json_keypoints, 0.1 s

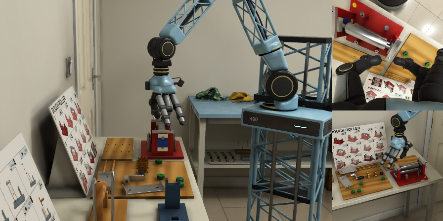R 531 -288 1019, -1 -1 -100, 44 90 -1, 29, tips 0 -28 158, 30 125 157, 0 25 161, -30 124 157. Base. Camera 1805 712 1404, -78 -59 -21, -61 79 2
{"arm": {"points": [532.5, -286.9, 1139.3, 520.4, -309.9, 1019.6, 542.1, -265.5, 1019.1], "thumb": [0.0, -27.6, 158.3], "index": [30.3, 124.8, 156.7], "middle": [0.0, 25.2, 160.5], "ring": [-30.3, 124.3, 157.3]}, "base": [0.0, 0.0, 0.000]}

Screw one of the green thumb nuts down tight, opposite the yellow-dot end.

{"arm": {"points": [571.3, -257.2, 1130.2, 563.3, -280.8, 1010.3, 579.6, -233.9, 1010.2], "thumb": [0.0, -27.7, 158.2], "index": [30.3, 125.6, 156.7], "middle": [0.0, 25.3, 160.4], "ring": [-30.3, 124.5, 157.1]}}
